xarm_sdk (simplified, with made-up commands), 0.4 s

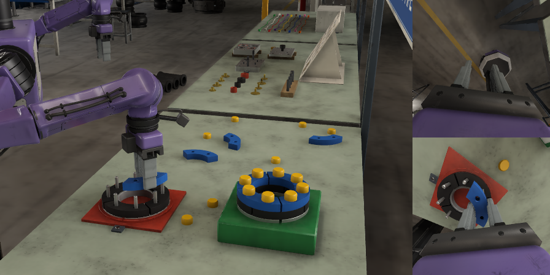R 352 -479 92, 1 1 -100, 24 -97 0, 29. L 350 420 182, 0 0 -100, 26 -97 0, 44. Base. Camera 198 -1514 595, 25 90 -36, 96 -27 0
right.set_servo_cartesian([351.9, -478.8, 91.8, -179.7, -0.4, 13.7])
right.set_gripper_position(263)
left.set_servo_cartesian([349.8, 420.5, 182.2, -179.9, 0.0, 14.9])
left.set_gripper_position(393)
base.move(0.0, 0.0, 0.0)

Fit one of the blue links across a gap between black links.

right.set_servo_cartesian([348.5, -491.3, 85.7, -180.1, -0.2, 14.2])
right.set_gripper_position(0)
left.set_servo_cartesian([350.4, 420.8, 182.0, -179.8, 0.0, 14.9])
